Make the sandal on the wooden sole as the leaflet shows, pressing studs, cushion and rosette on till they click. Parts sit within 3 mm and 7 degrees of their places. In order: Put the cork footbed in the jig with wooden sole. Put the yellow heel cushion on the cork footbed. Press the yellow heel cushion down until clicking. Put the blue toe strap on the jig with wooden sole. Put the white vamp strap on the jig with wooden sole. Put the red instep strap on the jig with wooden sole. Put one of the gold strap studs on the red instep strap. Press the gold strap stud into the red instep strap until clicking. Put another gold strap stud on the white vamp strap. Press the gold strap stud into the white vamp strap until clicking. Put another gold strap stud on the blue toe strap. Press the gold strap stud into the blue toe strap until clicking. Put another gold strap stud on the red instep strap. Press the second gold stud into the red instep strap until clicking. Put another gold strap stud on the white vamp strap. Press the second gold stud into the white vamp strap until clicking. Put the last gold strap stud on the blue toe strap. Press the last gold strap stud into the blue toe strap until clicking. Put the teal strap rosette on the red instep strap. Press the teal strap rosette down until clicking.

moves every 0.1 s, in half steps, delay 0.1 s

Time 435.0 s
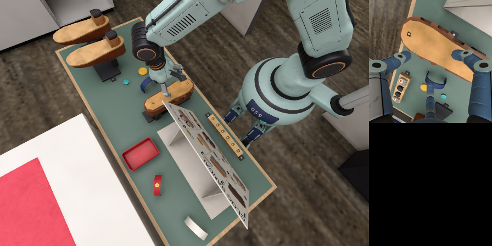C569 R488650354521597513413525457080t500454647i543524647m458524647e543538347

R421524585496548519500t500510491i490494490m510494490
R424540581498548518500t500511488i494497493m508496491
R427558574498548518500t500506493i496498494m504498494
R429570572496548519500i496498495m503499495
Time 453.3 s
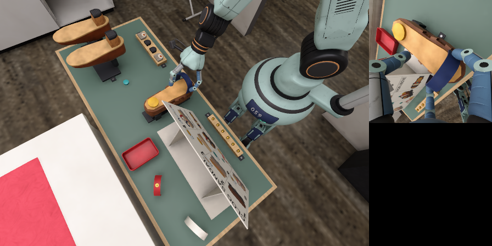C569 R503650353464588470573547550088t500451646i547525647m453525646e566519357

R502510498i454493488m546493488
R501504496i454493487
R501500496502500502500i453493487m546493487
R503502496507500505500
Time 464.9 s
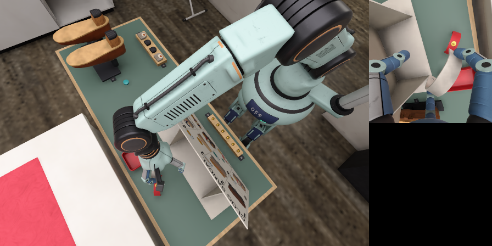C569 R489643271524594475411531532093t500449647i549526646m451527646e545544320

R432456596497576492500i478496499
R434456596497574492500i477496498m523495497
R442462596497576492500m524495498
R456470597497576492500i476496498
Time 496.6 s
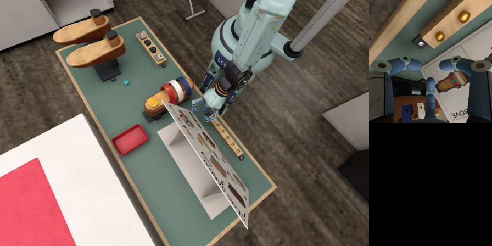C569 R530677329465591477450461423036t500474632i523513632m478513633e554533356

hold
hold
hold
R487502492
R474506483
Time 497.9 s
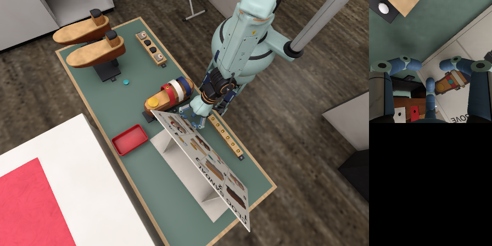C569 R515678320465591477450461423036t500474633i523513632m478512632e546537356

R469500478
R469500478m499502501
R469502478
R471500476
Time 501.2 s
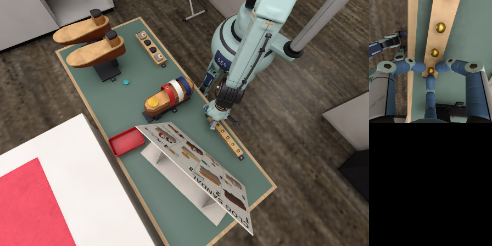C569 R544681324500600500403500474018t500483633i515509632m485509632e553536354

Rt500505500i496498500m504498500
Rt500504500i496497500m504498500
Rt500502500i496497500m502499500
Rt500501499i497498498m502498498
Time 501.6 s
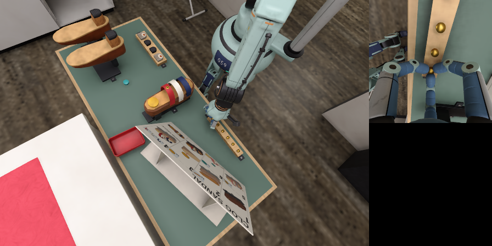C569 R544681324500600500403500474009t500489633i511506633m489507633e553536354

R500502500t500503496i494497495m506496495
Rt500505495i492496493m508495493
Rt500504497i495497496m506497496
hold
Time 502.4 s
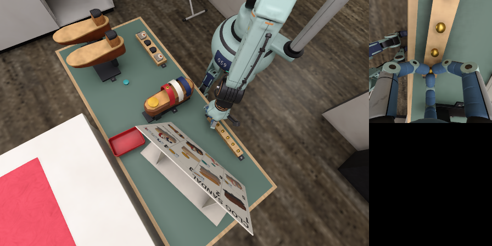C569 R544680324500600500403500474008t500489632i510506632m489506632e553535355

R500476500i494497496m506497496
R495462505502502498500
R488450514505506489500
R466442535512518472500
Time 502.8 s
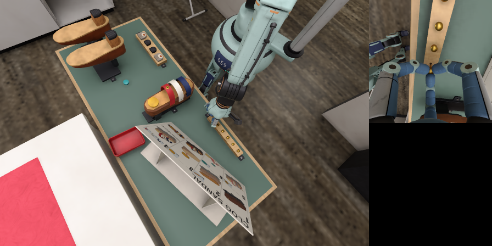C569 R543673325502600501403502475008t500489632i510506632m489506632e553530360

R445438554518530453500t500505497i493497495m507496495
R430434564516538439500i493496495m508496495
R425432571511540432500
R423434577499540434500
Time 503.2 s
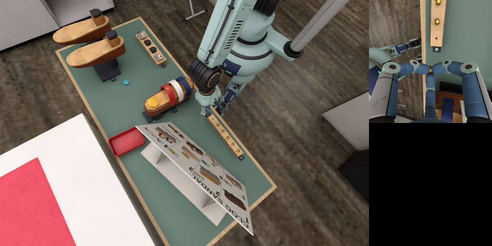C569 R532659337538592506408538499007t500489632i510506632m489506632e537529372

R426436578484542438500
R432440578464544442500
R431444576451546448500
R432458566444546455500
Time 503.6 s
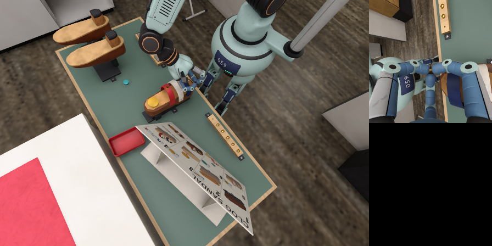C569 R517644353572564473436576512007t500489632i510506632m489506632e517534391

R431474556442546461500
R428502536446540471500
R427530516453536480500
R427558494460532489500
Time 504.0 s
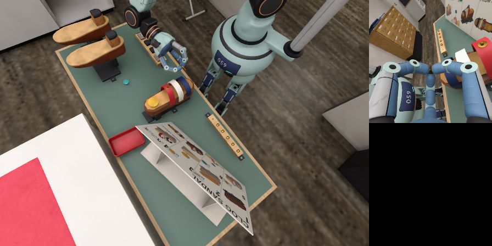C569 R502640361568526431458591493007t500489632i510506632m489506632e500550407

R424580478465528497500
R428590473470526500500
R436588474476522501500
R459574481484514500500
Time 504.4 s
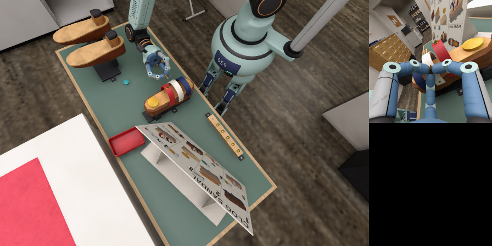C569 R485656357553504415458588478007t500489632i510506632m489506632e488577409

R481558490492508501500
R496532497
hold
hold
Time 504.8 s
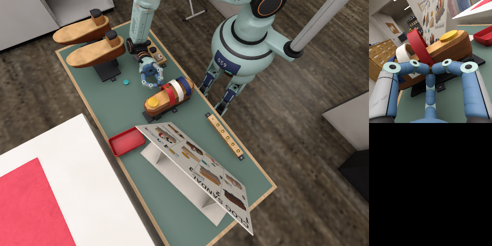C569 R481665355549500413456586475007t500489632i510506632m489506632e486586409

R500502500
R502502500
R507500495
R513498490
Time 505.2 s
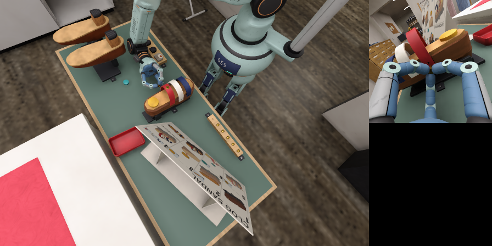C569 R482666355549500413456586476007t500489632i510506632m489506632e487585408

R513500490
R509504493
R507502493
hold
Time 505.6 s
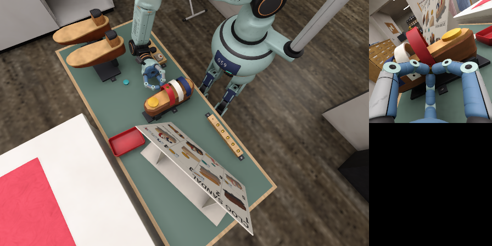C569 R484666353549500413456586476007t500489632i510506632m489506632e487585407

R503500494
R503500494i492497494m507495494
hold
hold
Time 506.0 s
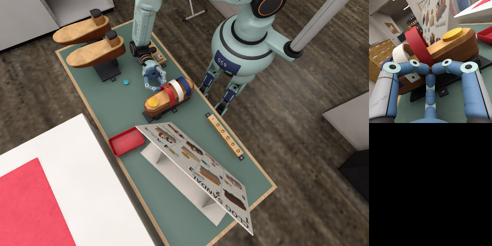C569 R485666351549500413456586476007t500489632i510506632m489506632e487585406

R500500500
hold
hold
R501500496
R503500494t500503498i494497496m506496496
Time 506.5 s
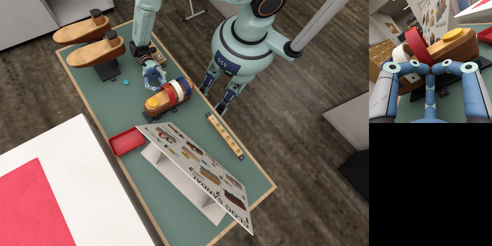C569 R485666351549500413456586476007t500489632i510506632m489506632e487585406

R503500496t500501500i498499499m502499499
R502500498t500499500i501501500m499501500
Rt500497500i503502500m497502500
hold
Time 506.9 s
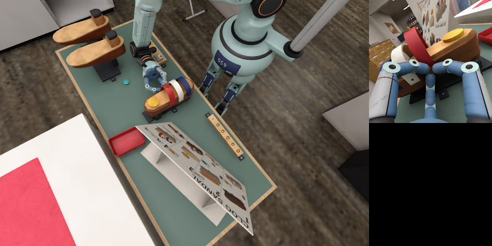C569 R485666350549500413456586476011t500487632i512507632m488507632e487584405

hold
R498500502m499500500
R493500507t500499500
R489502511t500498500
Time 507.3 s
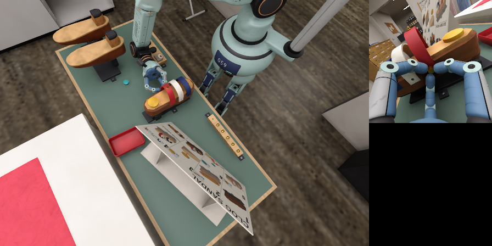C569 R485666351549500413456586476014t500486632i513508632m486507632e487585406

R493502509i501500501m500501501
Rt500499501
hold
Rt500505500i496498500m504498500
Rt500505500
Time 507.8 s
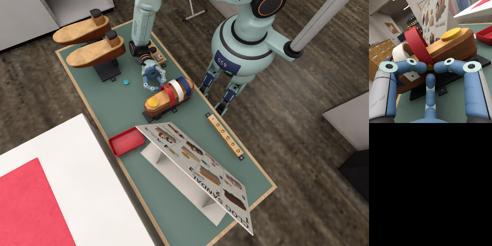C569 R484666352549500413456586476015t500485633i513507633m487508633e487585407

Rt500505500i495498500m504497500
Rt500504500i495497500m504497500
Rt500505500i496497500m504497500
Rt500505500i495497500m505498500
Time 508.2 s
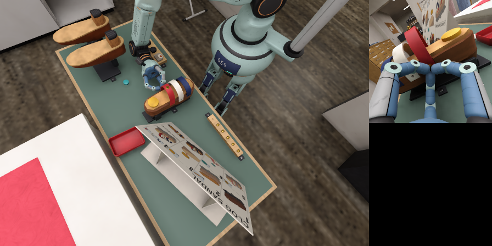C569 R484666352549500413456586476002t500491633i507504633m492504633e487585407

Rt500505500m505498500
Rt500502498i496498497m503498497
R503500496t500503497i495497496m505497496
R508500487t500504497
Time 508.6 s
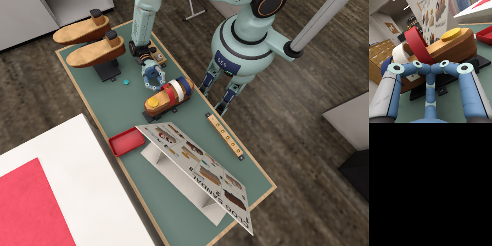C569 R484666352549500413456586476000t500493633i506504634m493504633e487585407

R513500480t500504498i495497497m505497497
R519498473t500505498i493496496m507496496
R522500469
R527500462
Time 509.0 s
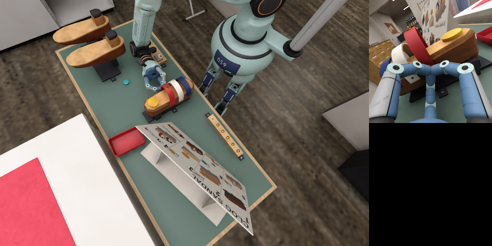C569 R485666351548500412456586476000t500494631i506504631m493505631e487584406

R529500458
Rm507495499
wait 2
R518502471
R510502483
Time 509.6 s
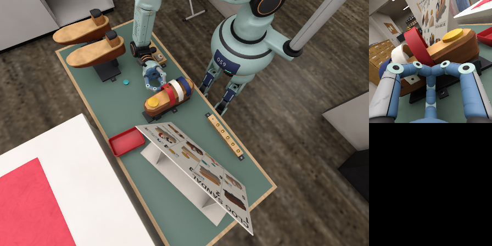C569 R485666351548500412456586476000t500495630i506505630m493505630e487584405

R501502496
R495498509
R505480520
R514458528m506496496
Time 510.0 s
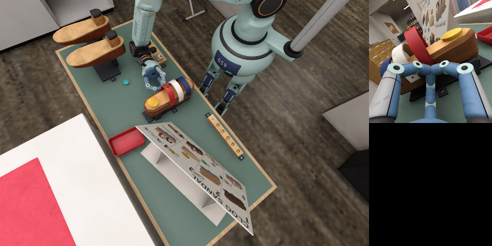C569 R484665352549500413456586476000t500494633i506504634m494504633e487583407

R516438528502496502500t500500498i497498497m502498497
R513422520504492503500t500493499i504502498m496502498
R507400509505486505500t500489500i509505499m491505499
R502382502507482509500t500490501i509505500
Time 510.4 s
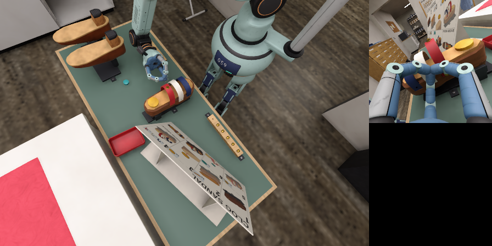C569 R487650358552503414455586476003t500490632i508505632m492505632e492565410

R500378498510480511500
R501378496510476511500t500498500
R511400490508470515500
R522430483507464523500
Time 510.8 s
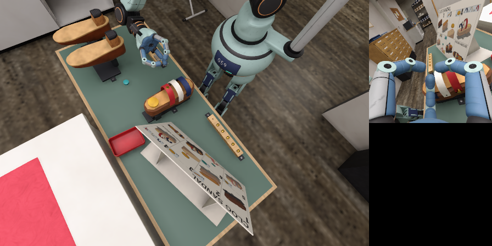C569 R488624357564514425452584475020t500482633i515509633m485509632e503545406

R538472469508452531500
R551506457508442541500
R566540447508434547500
R575562444507428552500
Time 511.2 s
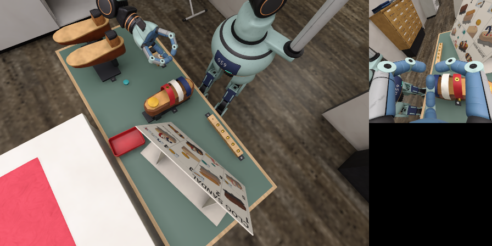C569 R498621351580538454443571459020t500482633i516509633m484509632e512539393

R583572441503422556500
R583570441499424557500
R581570443493426553500
R581570445485424550500
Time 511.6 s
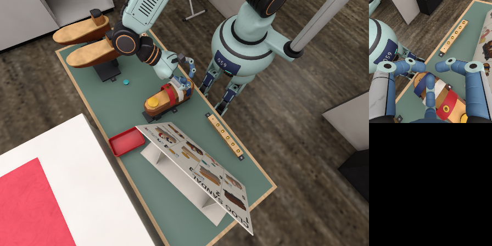C569 R516638339570572501451549428020t500482633i516509633m484509632e527534375

R580568447476424548500
R582568449468422545500
R582570449465422541500
R578570451465424541500
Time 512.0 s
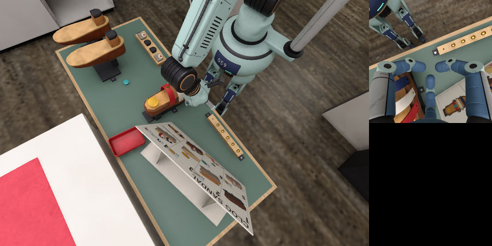C569 R533654328534593516490521403020t500482633i516509633m484509632e545530365

R573568454465428539500
R565564459468434532500
R543556474479458521500
R520548487489480510500
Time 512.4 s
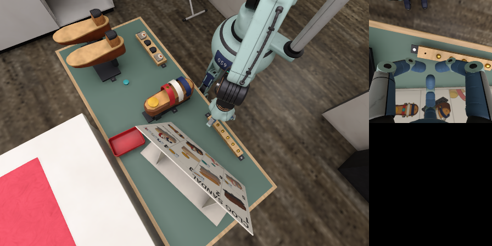C569 R547669318503600503538502408020t500482633i516509633m484509632e557531358

R505528495494494503500
hold
hold
R502520500
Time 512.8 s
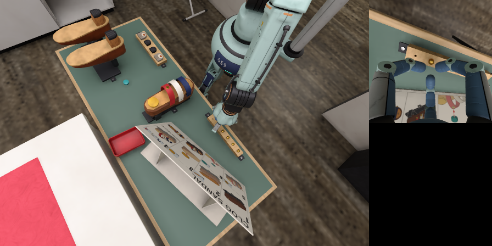C569 R549674317500600500543499410020t500482633i516509633m484509632e557533356

R502538498502502502500
R502538498
R502526500
R500512502
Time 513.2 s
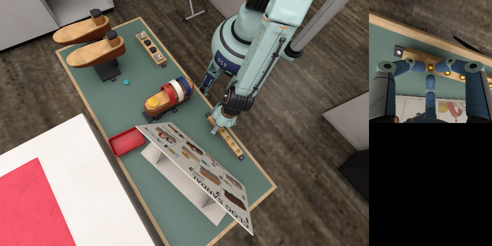C569 R549680317499600501542501409020t500482633i516509633m484509632e557538351

hold
hold
R500502500t500505500i496497500m504498500
hold
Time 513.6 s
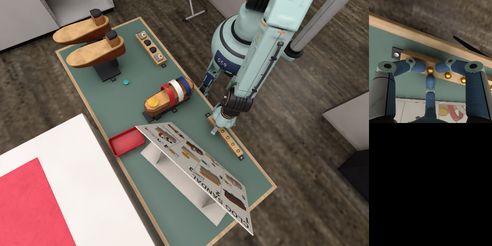C569 R549681317500600500542501409018t500483632i515509632m485509632e557538351

Rt500505500m504498500
Rt500504500i496498500m504498500
Rt500499500i496498500m504498500
Rt500500499i499500500m501499500
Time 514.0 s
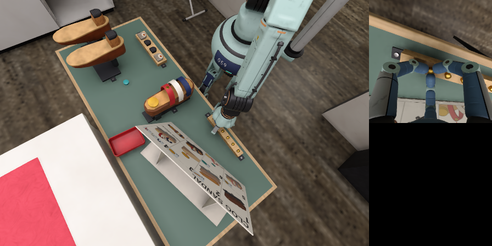C569 R549681317499600500542501409010t500487633i511506633m489507633e557538351

Rt500503498i496498497m504498497
Rt500506496i494496494m507496494
Rt500507496i492496494m508496494
Ri493496495m507496495
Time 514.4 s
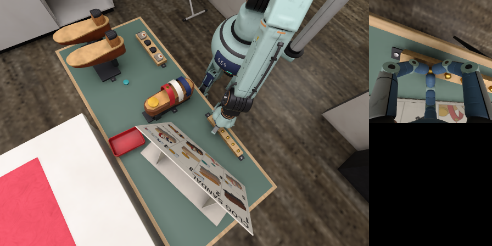C569 R549681317499600500542501409008t500488631i510506631m490506631e557538350

Rt500505497
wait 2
R500494500
R500488500
R500482500
R500476500
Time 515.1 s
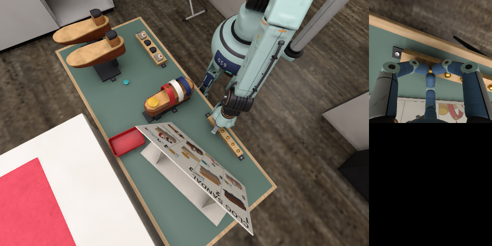C569 R549680317499600500542501409008t500488631i510506631m490506631e557537352

R496460503502504498500
R489446508505510493500
R468430520514526484500
R452420533525544473500
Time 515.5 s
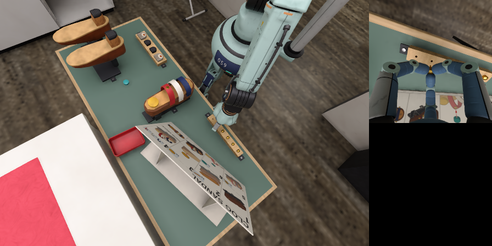C569 R548670318503600503537502407008t500488631i510506631m490506631e556530359

R441410540529556464500
R433406545533562459500
R430406548533562457500
R430408550528562456500
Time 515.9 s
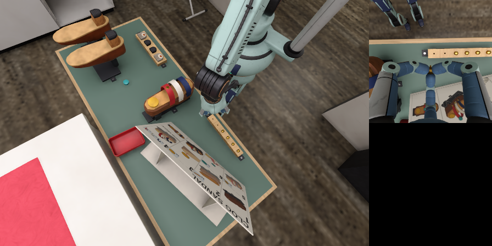C569 R535650328534592516498518402008t500488631i510506631m490506631e543528369

R432410549520560453500
R432410551514560452500
R432410553503560449500
R433412555495560448500
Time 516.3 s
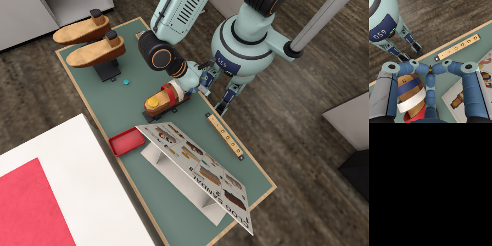C569 R521629338569572503465536414008t500488631i510506631m490506631e530529381

R435420555491558449500
R438434553489556451500
R444468546488552457500
R451504541487544463500
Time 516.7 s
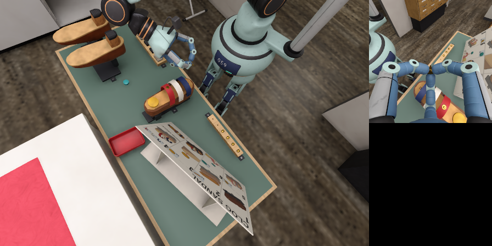C569 R508612348583543464446547430008t500488631i510506631m490506631e519531395

R458548536486536472500
R462582531485532478500
R467604529484528484500
R469616526484524488500
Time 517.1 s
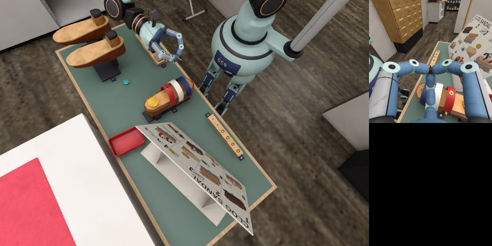C569 R499624355576521439438551440008t500488631i510506631m490506631e504546402

R471618524487524490500
R471618524487524490500
R473614524487524490500
R476604519487520492500
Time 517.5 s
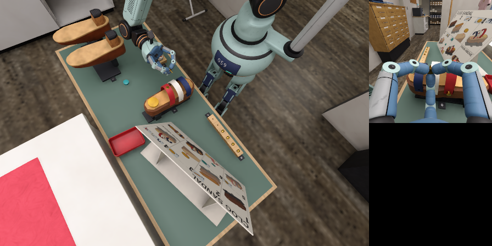C569 R492649360565506425433550446008t500488631i510506631m490506631e490571409

R485584512491514495500
R495560505
R498530502
R500510500502502500500
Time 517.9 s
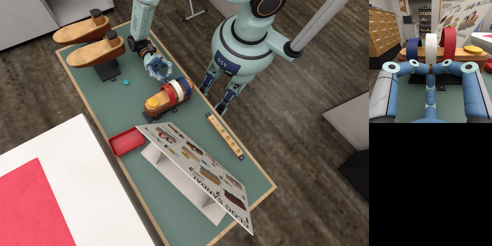C569 R489666363559500419430550449008t500488631i510506631m490506631e486586411

R500500500
R500498500500500500500i494495495m506495495
hold
R502500498
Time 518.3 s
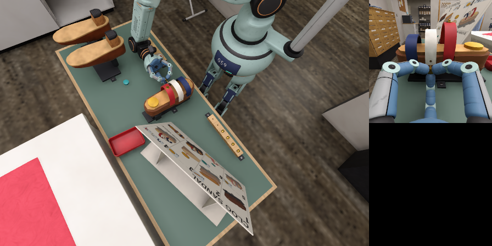C569 R489666363559500419430550449008t500488631i510506631m490506631e486585411

R507496491
R512494484
R510498485
R507504489
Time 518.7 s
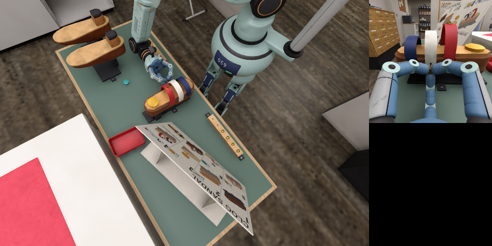C569 R491665360559500419430550449008t500488631i510505631m490506631e487584409

R505504493
R503500496
R503498496
R505500495
